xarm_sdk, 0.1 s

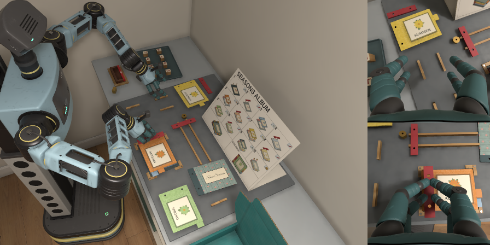R 420 -53 87, 56 13 -82, 26 -97 2, 0, tips 19 -5 130, 19 8 130, -19 12 132, -19 -10 132. L 493 194 110, 57 -6 -82, -10 -100 0, 79, tips 19 47 131, 19 -48 131, -19 -48 131, -19 48 131. Base. Camera 416 -797 1132, 12 60 -79, 99 -15 4
right.set_servo_cartesian([420.4, -52.7, 87.2, 178.8, -35.0, 15.5])
right.set_gripper_position(0)
right.move_thumb(18.6, -4.7, 130.3)
right.move_index(18.6, 8.4, 130.3)
right.move_middle(-18.6, 12.2, 131.7)
right.move_ring(-18.6, -10.2, 131.7)
left.set_servo_cartesian([493.2, 193.7, 110.4, 179.7, -34.8, -5.3])
left.set_gripper_position(602)
left.move_thumb(18.7, 47.5, 131.3)
left.move_index(18.6, -47.8, 131.4)
left.move_middle(-18.6, -47.8, 131.5)
left.move_ring(-18.6, 48.2, 131.5)
base.move(0.0, 0.0, 0.0)

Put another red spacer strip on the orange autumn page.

right.set_servo_cartesian([421.4, -43.3, 86.7, 178.9, -35.1, 15.5])
right.set_gripper_position(4)
right.move_thumb(18.6, -2.6, 129.1)
right.move_index(18.6, 4.6, 129.0)
right.move_middle(-18.6, 5.4, 129.4)
right.move_ring(-18.6, -3.3, 129.4)
left.set_servo_cartesian([493.0, 193.6, 110.5, 179.7, -34.9, -5.4])
left.set_gripper_position(603)
left.move_thumb(18.7, 47.3, 131.3)
left.move_index(18.6, -48.5, 131.2)
left.move_middle(-18.6, -48.6, 131.4)
left.move_ring(-18.6, 48.0, 131.5)
base.move(-0.1, -0.1, 0.0)
